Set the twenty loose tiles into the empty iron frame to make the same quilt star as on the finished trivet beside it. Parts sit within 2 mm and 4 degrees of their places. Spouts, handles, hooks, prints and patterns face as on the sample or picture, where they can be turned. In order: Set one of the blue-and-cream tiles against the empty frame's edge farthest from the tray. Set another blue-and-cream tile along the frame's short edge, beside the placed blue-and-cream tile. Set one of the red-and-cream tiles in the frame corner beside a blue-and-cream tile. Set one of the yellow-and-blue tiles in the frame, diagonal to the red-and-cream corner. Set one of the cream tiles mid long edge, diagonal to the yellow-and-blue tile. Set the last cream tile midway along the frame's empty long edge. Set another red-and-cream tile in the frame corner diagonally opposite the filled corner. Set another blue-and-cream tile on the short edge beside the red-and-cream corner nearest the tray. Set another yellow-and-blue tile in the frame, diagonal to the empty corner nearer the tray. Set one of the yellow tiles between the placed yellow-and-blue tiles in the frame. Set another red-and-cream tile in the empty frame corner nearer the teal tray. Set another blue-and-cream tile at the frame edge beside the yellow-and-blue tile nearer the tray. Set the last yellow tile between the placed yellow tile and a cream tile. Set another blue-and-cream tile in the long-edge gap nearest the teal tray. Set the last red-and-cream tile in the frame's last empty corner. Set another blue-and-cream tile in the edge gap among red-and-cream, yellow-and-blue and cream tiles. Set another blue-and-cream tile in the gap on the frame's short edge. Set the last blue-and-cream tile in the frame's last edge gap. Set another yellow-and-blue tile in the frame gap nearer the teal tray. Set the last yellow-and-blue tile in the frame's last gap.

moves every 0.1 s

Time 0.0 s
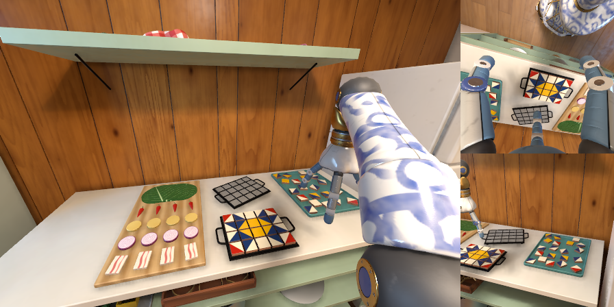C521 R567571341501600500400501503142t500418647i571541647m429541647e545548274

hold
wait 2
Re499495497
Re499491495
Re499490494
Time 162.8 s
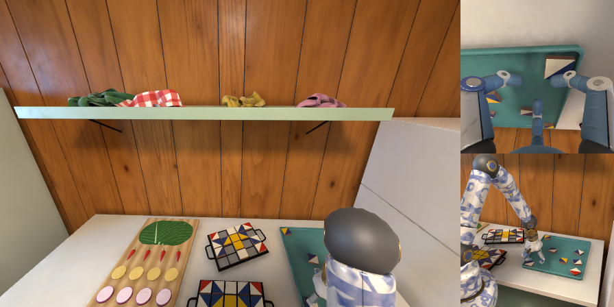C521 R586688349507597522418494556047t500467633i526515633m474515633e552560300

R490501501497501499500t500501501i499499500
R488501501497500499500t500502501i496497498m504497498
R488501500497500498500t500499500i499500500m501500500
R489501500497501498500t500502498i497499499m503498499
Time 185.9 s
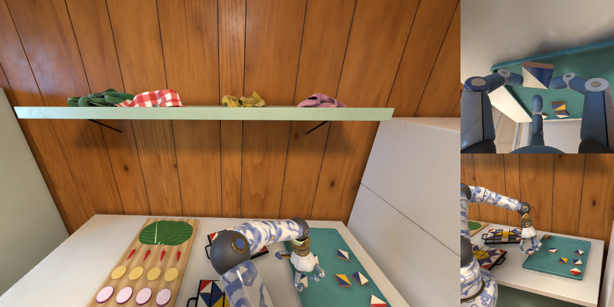C521 R576682362524597489572490569038t500467634i523518633m483510629e501595321

R469496523500517501500t500506497i496490497e489518502
R468499524500517501500t500505497i497490497m498501501
R467500525500517501500i497491497
R466500525500518501500m498501501
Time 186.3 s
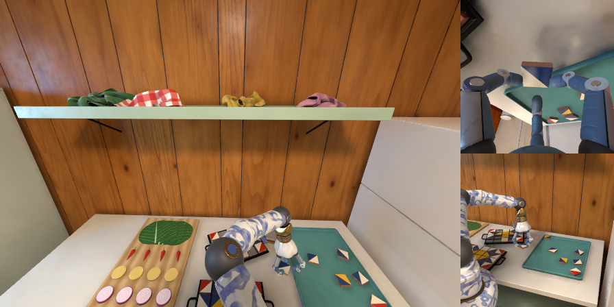C521 R561681372520597484587490548040t500466634i525516634m482510630e497602322

R466500525501518501500t500505498
R467500525501518501500e502514507
R467501525501518501500e504515508
R467501525501518501500e506513508
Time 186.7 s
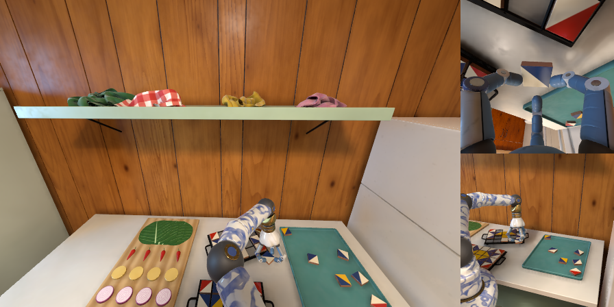C521 R546681383514597480597490522041t500466634i525516634m481511631e498608325

R467502525501517502500e509513509
R469503523501516502500
R475505519501514501500
R480505516501511501500
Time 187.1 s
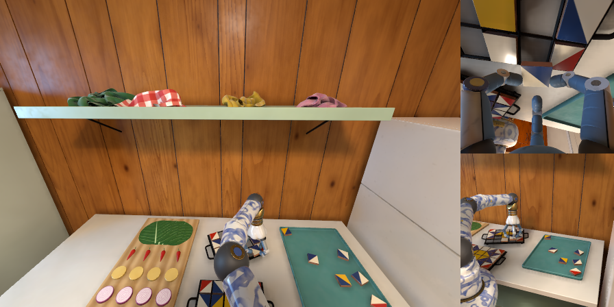C521 R533683392509597478600490499041t500466634i525516634m481511631e502614329

R486505511501507501500
R491504507501505501500
R496502504
R499500502
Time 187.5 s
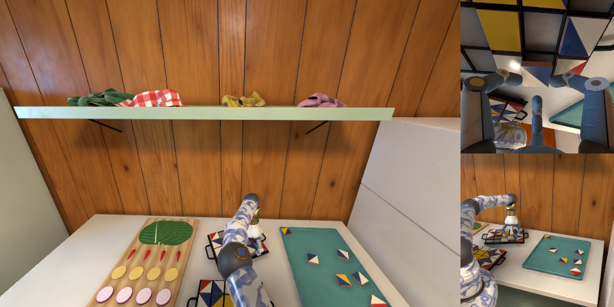C521 R530685395507597478599491493041t500466634i525516634m481511631e504616331

hold
hold
hold
R501503501500501499500
R502506502499502499500
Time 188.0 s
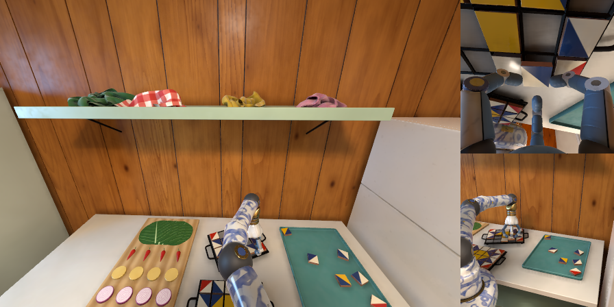C521 R530686396508597478599491492041t500466634i525516634m481511631e505616331

R502507503498502499500
R501507502
R500505501
R500503500
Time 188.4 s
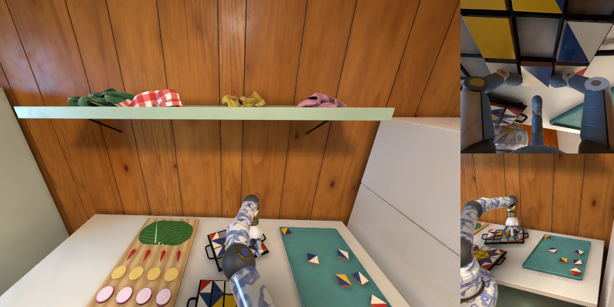C521 R530688396508597476599490491041t500466634i525516634m481511631e507619332

R500502500
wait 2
R500499500t500505498i496495498
Rt500502499i499498499
R500498500t500499501i501500500
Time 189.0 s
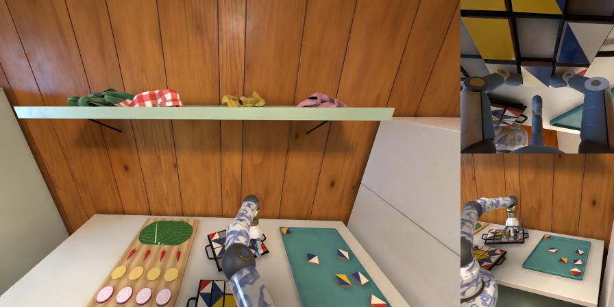C521 R530689396508597477599490491041t500466634i525516634m481511631e507619332

R500497500t500498502i501501500m499501500
R500495500t500498502i502501500m498501500
R501494499t500496505i506503504m491505504
R502492499t500495507i507503506m488507508
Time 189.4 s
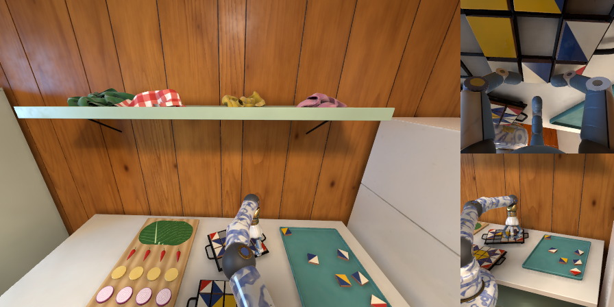C521 R530687396508597477599490491047t500463637i528517635m478512632e507618332

R505490498t500498504
R513489494500499500500t500499500
R521489490500498500500t500501498m497502502
R531491486500497500500e497492497
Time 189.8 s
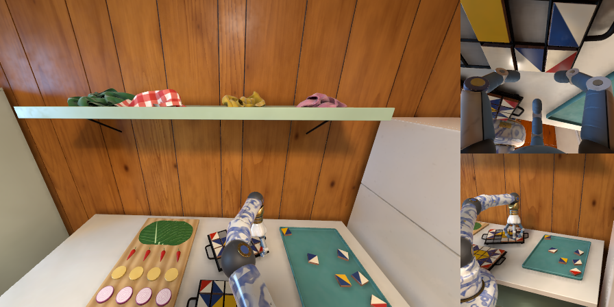C521 R536682394508597477599490492060t500461640i533519640m468518639e506614331

R539494483500496500500t500501499e499493498
R543497481500495500500t500501499e502492499
R546499479500495499500e505492501
R546500479500495499500e507494502
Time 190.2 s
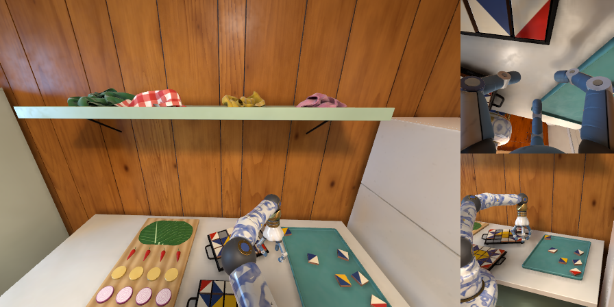C521 R554681386509597478600490499060t500462639i533519640m467519640e507610331

R546500480500495500500t500500501e510496503
R546500480500495500500
R546500479499495499500
R546499479499496499500
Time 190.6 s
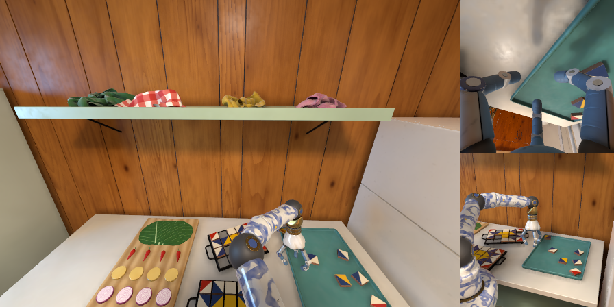C521 R575681377510597478599491507060t500462640i533519640m467519640e513608332

R546500480500496500500
R546500480500495500500e521498505
R546500479500495499500e521500505
R545500479500495499500e523498504
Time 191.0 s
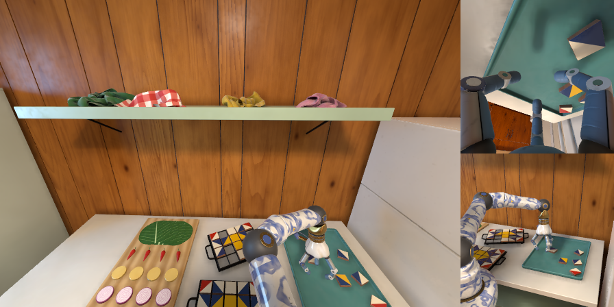C521 R595681368512597478599491513060t500462640i533519640m467519640e523606335

R546499480500495500500e527498504
R546499480500495500500e529498503
R546500480500496499500e530499502
R545500480500496499500e531502502
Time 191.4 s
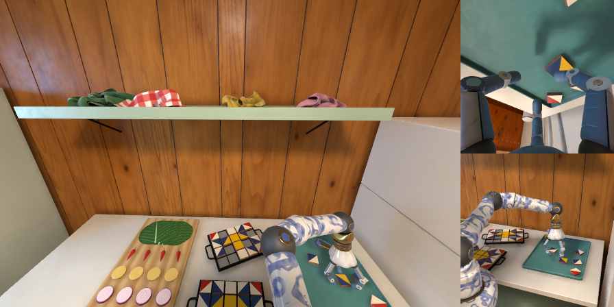C521 R615681359513597479598491520060t500462640i533519640m467519640e536605336

R545501479500495500500
R544503480500495500500
R542505481500496499500
R535507484500496499500
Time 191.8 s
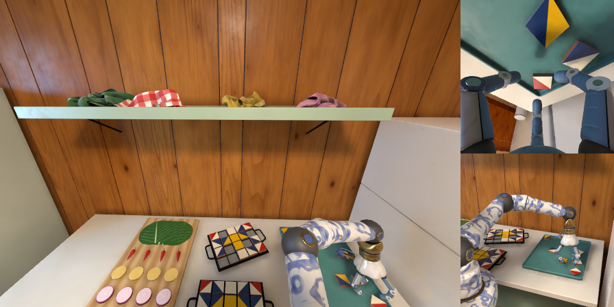C521 R635682350514597480596492527060t500462640i533519640m467519640e551606336

R528508488e521507498
R519507491500498499500e515509500
R512506495
R505503498
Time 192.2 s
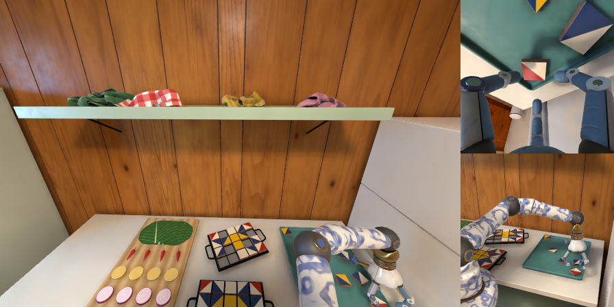C521 R644685346515597480595492531060t500462640i533519640m467519640e559609335

R502502499
hold
hold
hold
hold
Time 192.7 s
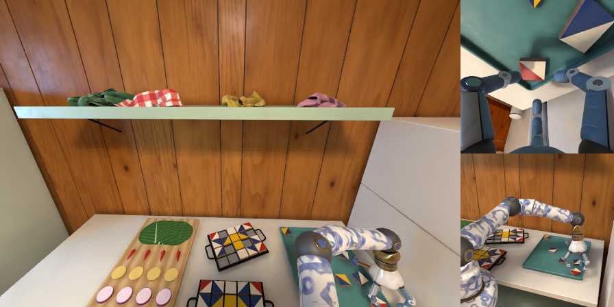C521 R645686346515597480595491530060t500462640i533519640m467519640e559609335

R500503496
R500507493
R500509494500499499500
R500510496
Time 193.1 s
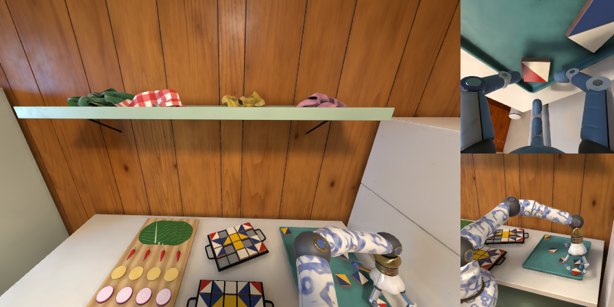C521 R645689344516597480595491531060t500462640i533519640m467519640e558610336

R500508497
R501505499
hold
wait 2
R500500500t500504495i495497494m504498494
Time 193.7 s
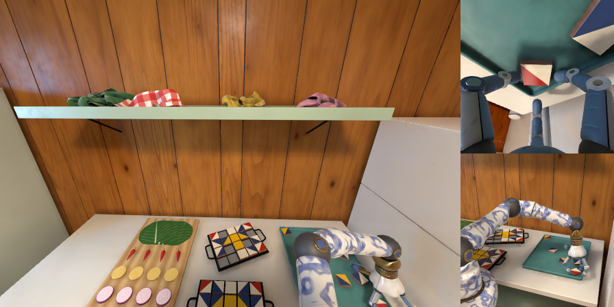C521 R645691343516597480595490531060t500462640i533519640m467519640e558611336

R500501500t500505494
Ri496497494m504498494
R500501500i496498497m504497497
Rt500500499i496498499m504498499
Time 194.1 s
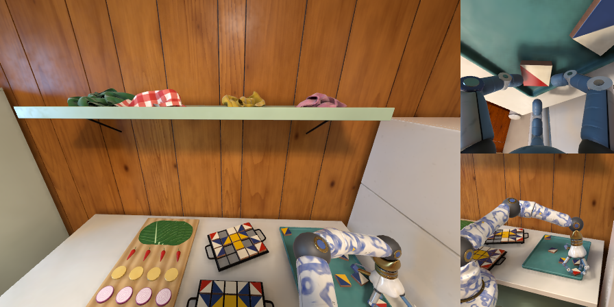C521 R645692343516597480595490531048t500467634i528516633m472516633e558611336

Rt500501499m503498500
Rt500502499i499500500
R500499500t500501502i498498498m502499499
R500496500t500504501i495495496m505497497
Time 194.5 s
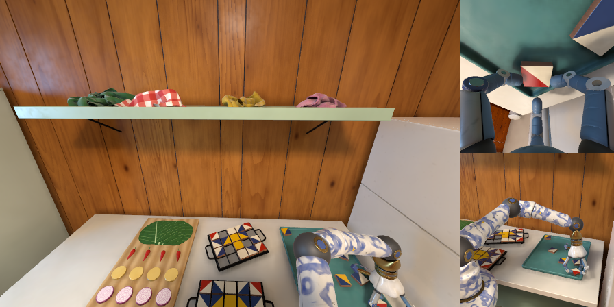C521 R645692343516597480594490531046t500467634i526516633m475514633e558611336

R500493500t500505499i492494495m507496496
R498488500t500506498i494494497m505497497
R495484501t500508495i493493498m504498499
R486482503500501500500t500509495i495492498
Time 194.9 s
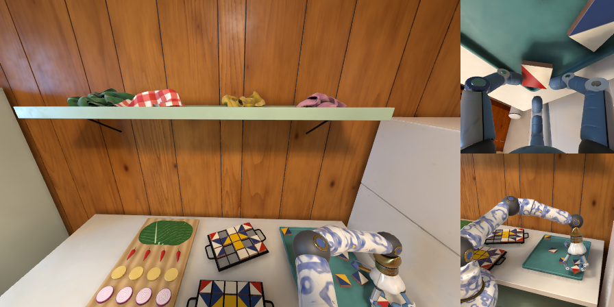C521 R644687344517597480594490531040t500466636i523516632m482511629e557608335

R476483506500502500500e477492502
R465487510499503500500
R456491512499503501500t500506496i495490496
R451495513500504501500m499500501
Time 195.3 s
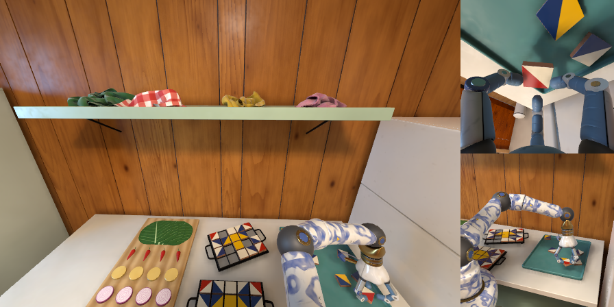C521 R629681347516597480596490528039t500467635i524517633m483510629e544604336

R450498513500504500500t500506497i496490497m499501501e460497499
R449500514500504501500t500506498i496491497e459500497
R449500514500504501500i497491497m499501501e461500495
R449500513500504501500t500505498e463499493
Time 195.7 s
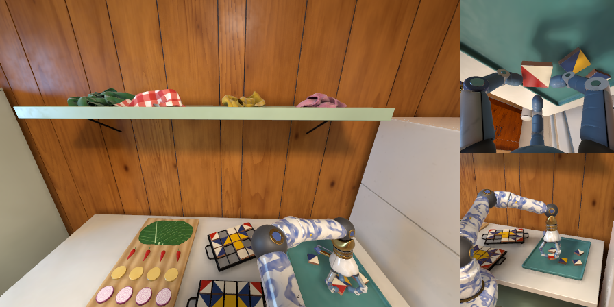C521 R607681353515597480597490522040t500466635i525516634m482511630e525603334

R449500514500504501500m499500500e464499491
R449500514500504501500i496493497e467500490
R449500513500504501500e468500488
R449500513500504501500e470501488
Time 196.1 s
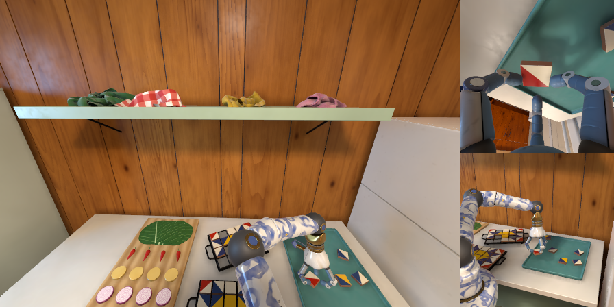C521 R584681359513597479598490516041t500466635i525515634m481511630e509602329

R449500514500504501500e472502488
R449500514500504501500t500506497i495492496e474502487
R449499513500504501500e476502487
R449499513500504501500e478502487
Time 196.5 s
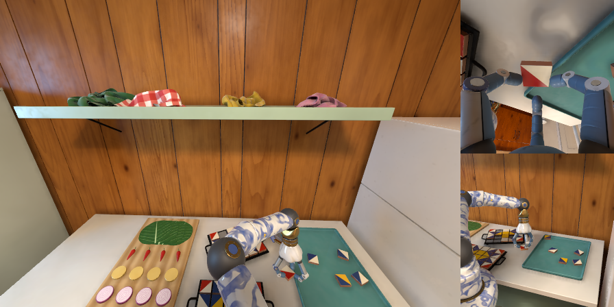C521 R561681365511597479599490510041t500466635i525515634m481511630e497604323

R450500514500504501500e480504488
R449500514500504501500e482504488
R449500513500504501500e484504489
R450500513500504501500e486504490
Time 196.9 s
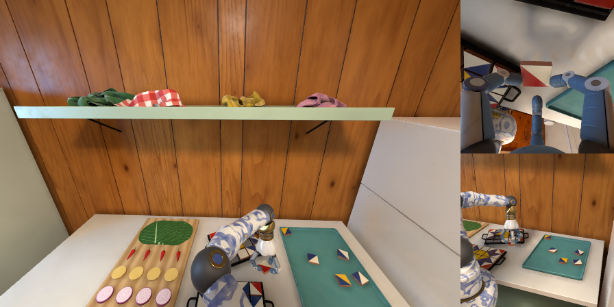C521 R539681371510597478599491504041t500466635i525515634m481511630e489606318

R450500513500504501500e488505492
R449500514501504501500e489507493
R450500514501503500500
R451502513500503500500
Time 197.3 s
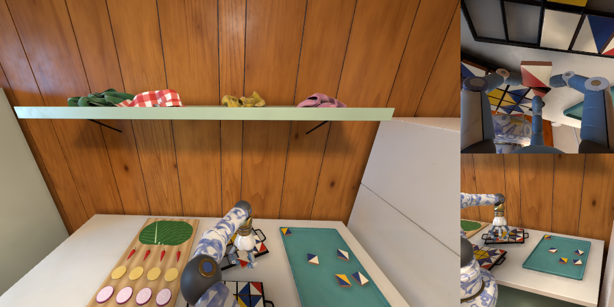C521 R516681377509597479600490498041t500466635i525515634m481511630e484609315

R455503512500504501500
R462504510
R469505508501502501500
R479504506501502501500e499508502
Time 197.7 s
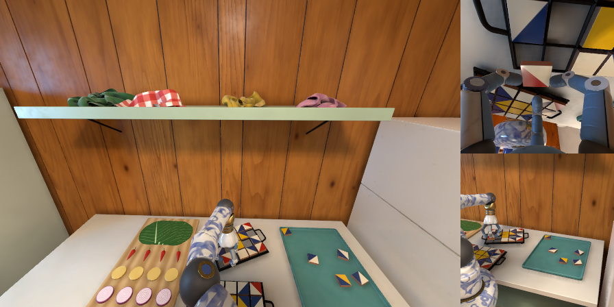C521 R499683381508597478599490494041t500466635i525515634m481511630e483612315

R487504504
R494502502
hold
R500500500
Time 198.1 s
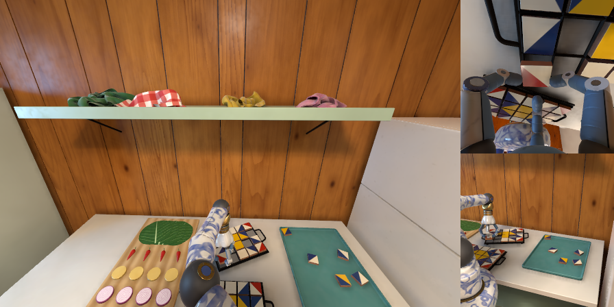C521 R495684382507597479599491493041t500466635i525515634m481511630e483614315

hold
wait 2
R501503500501501499500
R501507500502501498500
R500509500503501498500
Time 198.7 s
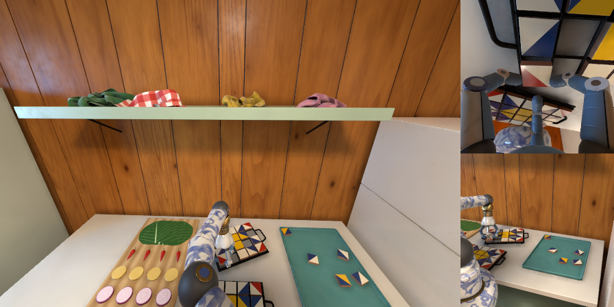C521 R495687382509598481599490492041t500466635i525515634m481511630e482614315

R500509500
R501507500501500499500
R501505500
hold
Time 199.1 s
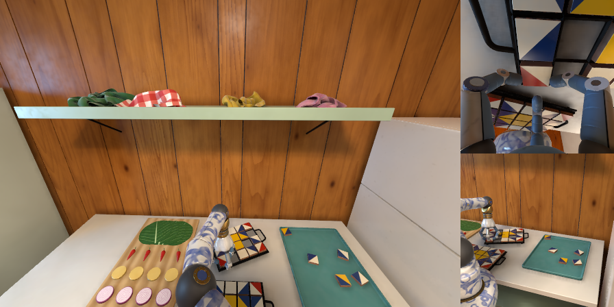C521 R495689383510598482599489491041t500466634i525516634m481511630e481616314

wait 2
Rt500503499i497496498
Rt500500501i499500500
R500498500t500499500i501500500m499501500
R500497500t500498502i502501500m498501500
R500496500t500497503i503501500m497502500
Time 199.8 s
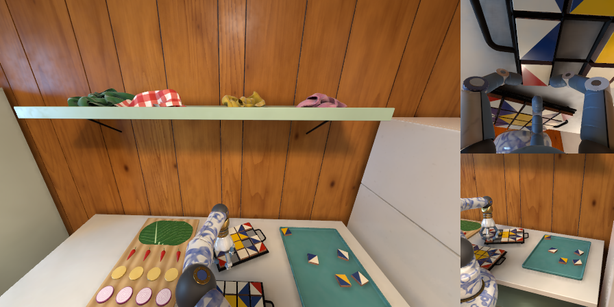C521 R495689382510598482599489491043t500465635i526516634m480511630e481615314

R500494500t500495507i508504506m488507508
R502492500t500496506m488507509
R506489499500499500500t500499502i505502505
R515488499500496500500t500501499
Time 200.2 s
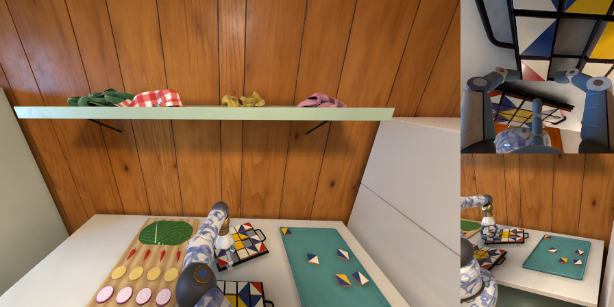C521 R496685382510598482599489492060t500460642i533520639m469518639e481613313

R524489498499493500500e503494501
R536491497499490500500i499500500e504495502
R545494496499487500500t500501499
R550497496499486499500
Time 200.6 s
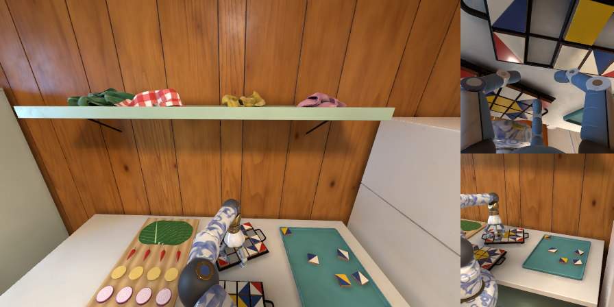C521 R511681381512598483599489507060t500462640i533520640m468519639e483610314

R551499497499485499500
R551499497499485499500e511495508
R552500496499485499500e511497508
R552500496499485499500e514496510
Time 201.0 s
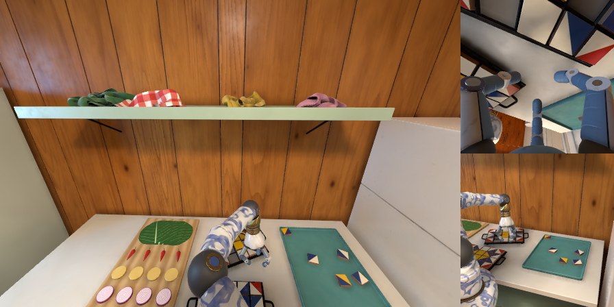C521 R534681380516597484595489529059t500463639i533520640m468519639e489607318

R552499496499485499500e516495510
R552499496499484499500e517495510
R551500496499484499500e518496511
R551500497500485499500e520495511
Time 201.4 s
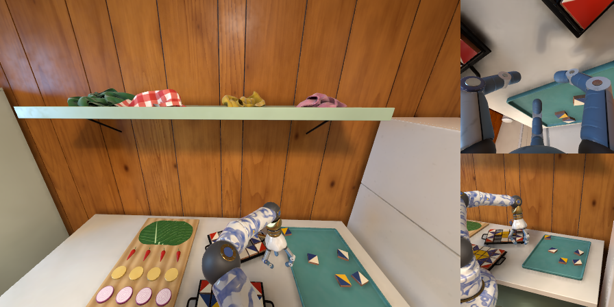C521 R557681378520597486585489551059t500463639i533520640m468519639e497605323

R551500497500485498500e522495511
R551499496500485498500e524495511
R551499496499485498500e526495511
R551499497499485498500e527496510
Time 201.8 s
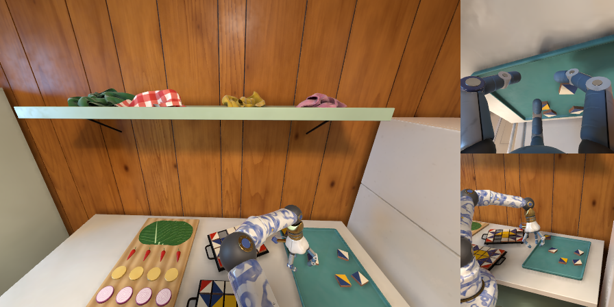C521 R580681377524596490571489569059t500463639i533520640m468519639e508602328

R550500497500485499500e529496509
R550500496500485499500e531495508
R551499496500485498500e532495507
R550499497500485498500e534496506
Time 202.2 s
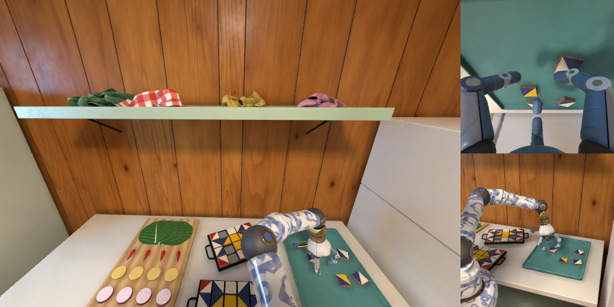C521 R602681376527596495553489584059t500463639i533520640m468519639e522600332

R550499497500485498500e536497505
R550500496500485498500e537498504
R550500496501485498500e539499503
R548503496501486499500e539501501
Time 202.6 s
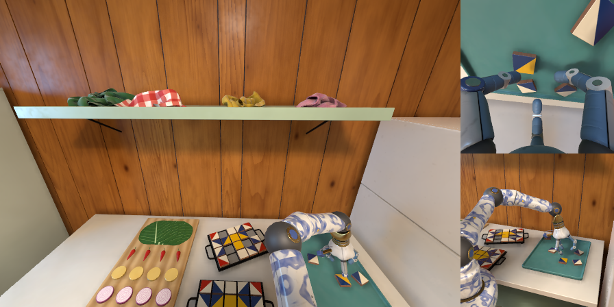C521 R625681375529596501533489594059t500463639i533520640m468519639e539600334

R545505496500487498500
R538507497500488498500
R530507498501490499500
R521506498501494499500
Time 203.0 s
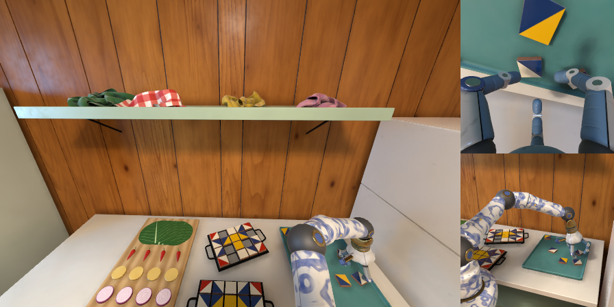C521 R642684373530595506515489598059t500463639i533520640m468519639e554601334

R513505499500496499500
R506504500
R502502500
hold
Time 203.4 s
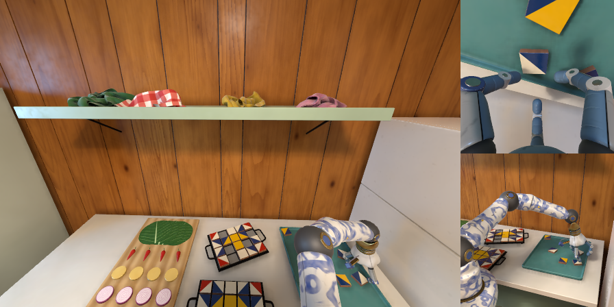C521 R645686373530595507511489599059t500463639i533520640m468519639e557603334

hold
hold
R499504497
R498508495
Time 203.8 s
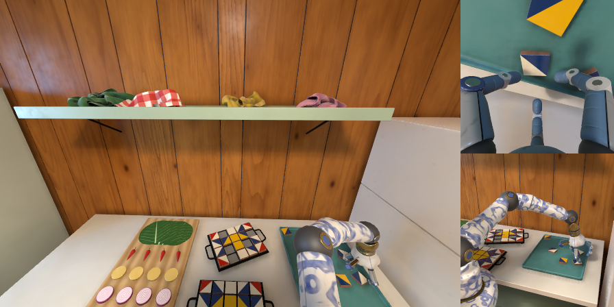C521 R645687372530595507512489599059t500463639i533520640m468519639e557603334

R498510496
R499510497
R499508498
R500505499
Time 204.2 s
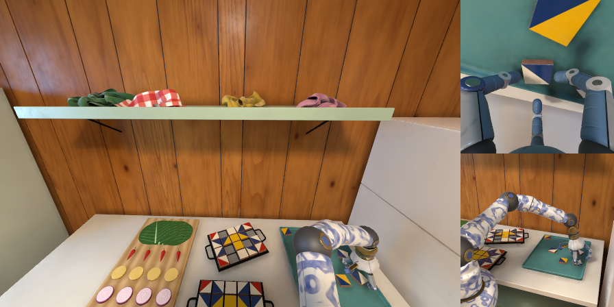C521 R645691371530595507511489599059t500463639i533520640m468519639e557603334

hold
hold
R500500500
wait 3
R499500500t500503496i496497494m504498494
R499500500500500499500t500504494
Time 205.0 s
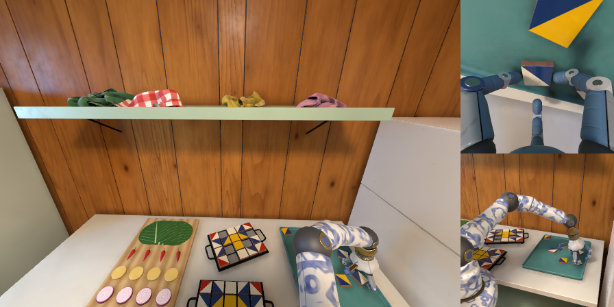C521 R644692371531595507511489599054t500464637i530518637m470517636e557604334

R499500500t500504495i496497494m504498495
R500501500i496498497m504498498
Rt500501499i496498499m503498499
R500501500t500502499
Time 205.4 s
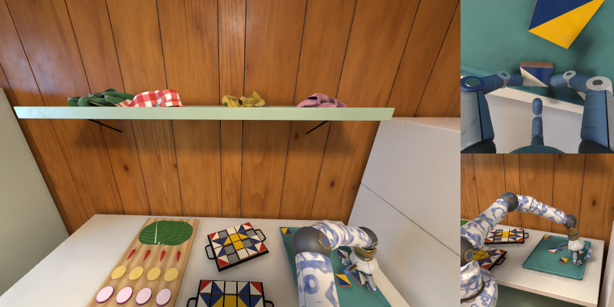C521 R644692371531595507511489599046t500467634i526516633m474515633e556604334

Rt500502500i499499500
R500499500t500501502i497497498m503498499
R500496500t500504501i494495496m506497497e498501501
R499492500t500506499i492494495m507496496
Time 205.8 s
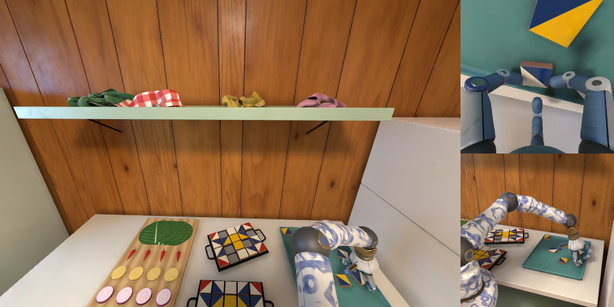C521 R644691371531595507511489599043t500466636i524516632m478513631e556604334

R497488501i494494497
R495484502500498500500t500508495i494493497m504497499
R487482505500496500500i495492498
R478482509500493500500t500508495
